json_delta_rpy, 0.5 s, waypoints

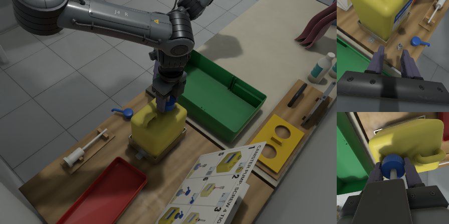R 480 -125 192, 0 0 -100, 5 -100 0, 48. L 357 -41 138, 41 -59 -70, -82 -57 0, 38. Base. Camera 849 -504 887, -40 42 -82, 65 75 7

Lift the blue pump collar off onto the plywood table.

{"right": {"rotation": {"roll": 0.0, "pitch": 0.0, "yaw": 41.0}, "grip": 0.41}, "left": {"position": {"x": 0.1, "y": -0.4, "z": -0.1}}, "base": {"forward": 0.2, "left": -0.1, "turn_left": 0.0}}
